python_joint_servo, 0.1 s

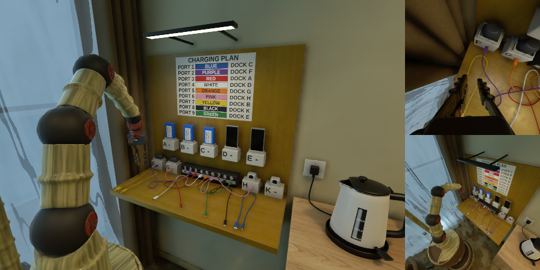R joints -29 19 23 82 -2 44 7, 626 321 110, 19 7 -98, 39 -92 0, 25. Torso joints 98. Base. Camera -181 -457 552, 87 42 -26, 43 -90 0
arm.servo_j([-0.502, 0.324, 0.400, 1.437, -0.033, 0.776, 0.120])
arm.gripper.move(0.025)
torso.move(0.098)
base.move(0.000, 0.000, 0.000)

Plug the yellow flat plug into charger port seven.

arm.servo_j([-0.493, 0.303, 0.410, 1.463, 0.052, 0.770, -0.214])
arm.gripper.move(0.028)
